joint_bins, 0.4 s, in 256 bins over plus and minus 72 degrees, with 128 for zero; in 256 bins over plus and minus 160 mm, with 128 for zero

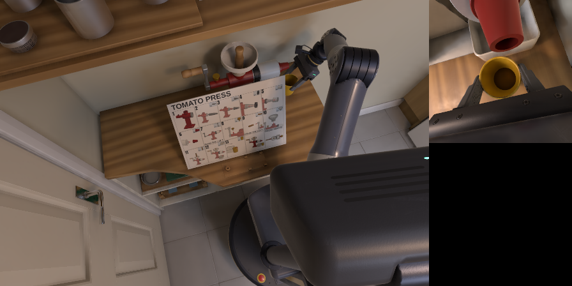R joints 28 58 60 30 82 52, 569 -144 78, 0 57 -82, 100 1 0, 66. Torso joints 570. Base. Camera -21 281 974, 41 -4 -91, -25 -97 -7

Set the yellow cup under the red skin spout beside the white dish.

126 134 121 129 129 131 130 128 128 128 128
